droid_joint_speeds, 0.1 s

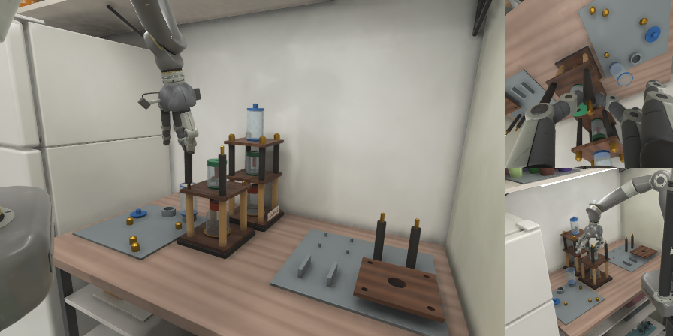R joints -5 21 44 106 -42 59 -44, 491 347 306, 20 6 -98, 3 100 7, 15, tips 0 -20 175, 30 106 171, 0 18 177, -30 95 176. Torso joints 802. Base. Camera 187 -419 417, 56 80 -21, 82 -57 2

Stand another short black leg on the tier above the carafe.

[-0.03, 0.02, -0.01, 0.01, -0.02, -0.03, 0.05, 1.00, 0.000, 0.000, 0.000, 0.000, 0.000, 0.000, 0.000, 0.000, 0.000, 0.000, 0.000, 0.000, 0.000, 0.000, 0.000, 0.00]
